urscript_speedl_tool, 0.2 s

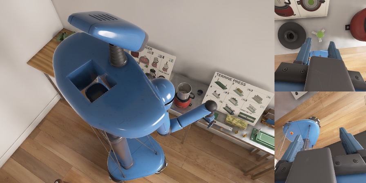R 386 1376 602, 0 100 0, 67 0 -74, 94. L 72 1412 935, 30 91 29, 71 0 -71, 44. Base. Camera 1549, -5 85 53, 100 6 0

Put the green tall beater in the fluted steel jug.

speedl(in_tool([0.000, 0.000, 0.000, 0.00, 0.00, 0.00]), a=5) # right
rq_move(0) # right
speedl(in_tool([-0.001, 0.000, 0.007, 0.00, 0.00, 0.00]), a=5) # left
rq_move(135) # left
set_base([0.000, 0.000, 0.00])
